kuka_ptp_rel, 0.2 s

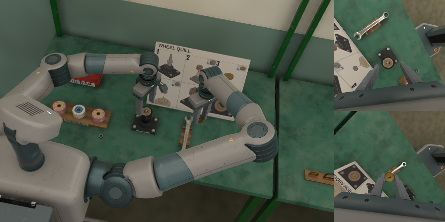R joints -41 116 32 110 -75 73 -8, 519 -468 179, 0 0 -100, -67 75 0, 32. L joints 86 -15 -81 68 -96 98 147, 547 -236 151, -2 1 -100, -90 43 2, 76. Torso joints 697. Base. Camera -379 -376 1442, 58 3 -81, 17 -98 8

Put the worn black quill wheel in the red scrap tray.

R: PTP_REL {A1 0.05, A2 -0.07, A3 -0.05, A4 0.01, A5 -0.02, A6 0.00, A7 -0.04}
R: GRIP(22.3)
L: PTP_REL {A1 -0.34, A2 -0.04, A3 -0.31, A4 -0.07, A5 -0.24, A6 -0.31, A7 -0.02}
